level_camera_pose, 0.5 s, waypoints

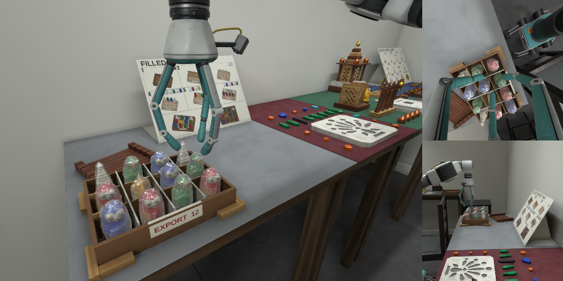R -33 173 369, -1 100 -1, -36 -1 -93, 49, tips 0 -31 200, 27 15 199, -27 15 200. Base. Camera 320, 0 41 91, 100 1 0
R492543342499600499464499407049t500500500i500500500m500500500 B500500500

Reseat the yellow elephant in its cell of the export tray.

R469542339500600500560500420049
